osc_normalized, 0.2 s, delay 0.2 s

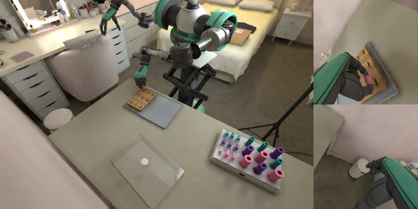R 382 -404 306, 0 0 -100, 100 0 0, 96, tips 15 -12 123, 21 106 124, 4 106 125, -13 107 122, -28 104 102. L 410 -33 68, -7 24 -97, -96 -29 0, 10, tips 15 -28 124, 15 -63 125, 6 -44 71, -10 -40 63, -21 -39 57. Base. Camera 823 643 719, -42 -54 -73, -78 63 -2

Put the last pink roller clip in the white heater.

[0.000, 0.000, 0.000, 0.000, 0.000, 0.000, -1.00, 0.000, 0.000, 0.000, 0.000, 0.000, 0.000, 0.000, 0.000, 0.000, 0.000, 0.000, 0.000, 0.000, 0.000, 0.000, 0.003, 0.073, 0.135, 0.000, 0.000, 0.000, 1.00, 0.000, 0.000, 0.000, 0.000, 0.000, 0.000, 0.000, -0.001, -0.010, 0.000, 0.001, -0.016, -0.002, 0.000, -0.007, 0.000, 0.000, 0.000]
